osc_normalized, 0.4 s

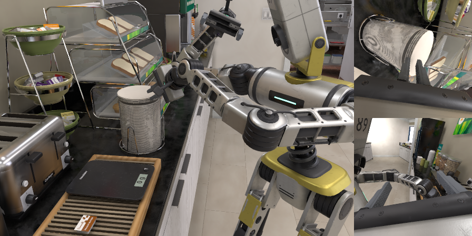R 177 -216 439, 74 67 -7, 64 -66 38, 110. L 351 -356 224, 15 -82 -55, 9 -54 84, 15. Camera 845 492 562, -53 -75 -40, -82 58 -1

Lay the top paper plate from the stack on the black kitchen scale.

[0.000, 0.000, 0.000, 0.000, 0.000, 0.000, -1.00, 0.006, -0.034, 0.052, -0.018, -0.003, 0.000, 0.73]
